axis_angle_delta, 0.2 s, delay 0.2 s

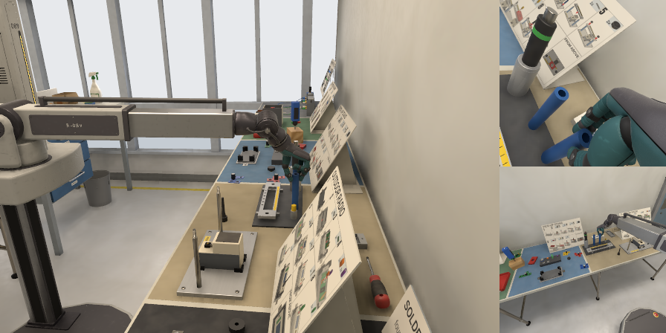R 898 184 124, 0 0 -100, 87 49 0, 16, tips 15 30 122, 24 61 122, 6 62 123, -8 29 71, -17 30 61. Base. Camera 913 -995 587, -14 93 -34, 99 13 -3

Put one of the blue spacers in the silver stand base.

position: 0.0 0.0 1.3; gripper: 0.2; thumb: 0.0 1.0 -0.3; index: -0.1 -0.3 -0.1; middle: 0.0 -0.6 -0.2; ring: 0.0 -0.1 -0.6; little: 0.0 0.1 -0.4
base: 0.0 0.0 0.0
